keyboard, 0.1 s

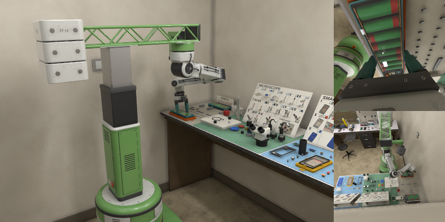R 105 628 2160, 11 98 -17, 85 0 53, 77. Base. Camera 671, -1 28 96, 100 3 0

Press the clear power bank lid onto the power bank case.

> z15
